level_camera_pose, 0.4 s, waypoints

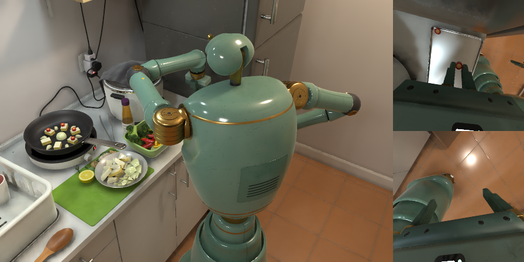R 391 1158 1252, 0 100 0, 91 0 41, 110. L 27 897 1414, 8 99 12, 83 0 -56, 16. Base. Camera 1869, 1 61 79, 100 -1 0
R598790563500600500591500541110 L507724603508599512583500444016 B500500500

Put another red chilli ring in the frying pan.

L478707586508599511583500444012
